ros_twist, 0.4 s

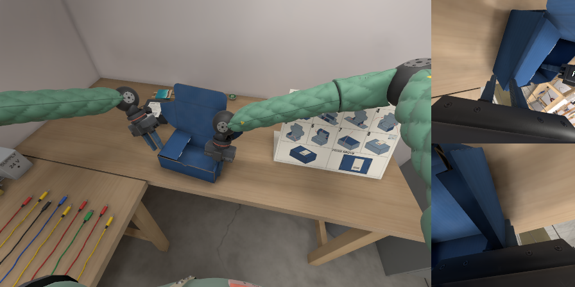R 550 15 25, -37 11 -92, -30 -95 0, 9. L 620 257 88, -34 -43 -84, -16 -85 50, 28. Base. Head 2 48. Camera 140 8 657, 66 2 -75, 3 -100 0

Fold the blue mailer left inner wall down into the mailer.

right_twist: {linear: {x: 0.000, y: -0.004, z: 0.000}, angular: {x: 0.00, y: 0.00, z: 0.00}}
right_gripper: {position: 0.000}
left_twist: {linear: {x: -0.005, y: -0.032, z: -0.016}, angular: {x: 0.53, y: 0.04, z: -0.15}}
left_gripper: {position: 0.032}
cmd_vel: {linear: {x: 0.000, y: 0.000}, angular: {z: 0.000}}
head: {pan: 0.00, tilt: 0.00}
